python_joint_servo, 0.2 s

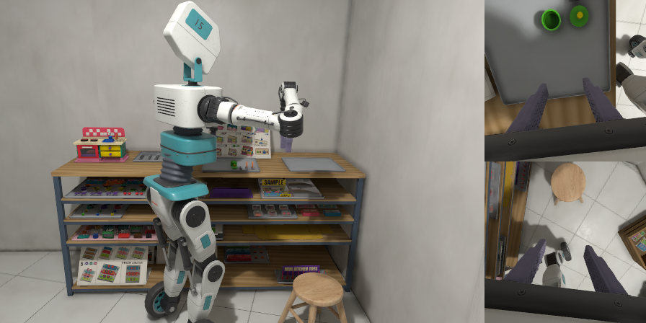R joints 72 72 -51 123 -83 111 -101, 352 -328 240, 0 0 -100, -48 -88 0, 70. L joints 48 61 -48 121 -104 103 16, 380 290 114, -1 0 -100, -58 -82 0, 64. Torso joints 387. Base. Camera -737 -1365 565, 61 75 -26, 78 -62 2
right.servo_j([1.248, 1.257, -0.886, 2.149, -1.445, 1.938, -1.756])
right.gripper.move(0.070)
left.servo_j([0.845, 1.067, -0.845, 2.105, -1.821, 1.793, 0.275])
left.gripper.move(0.064)
torso.move(0.387)
base.move(0.000, 0.000, 0.000)

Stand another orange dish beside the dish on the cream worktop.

right.servo_j([1.248, 1.257, -0.885, 2.148, -1.443, 1.938, -1.757])
left.servo_j([0.958, 0.896, -0.969, 1.989, -1.876, 1.805, 0.325])
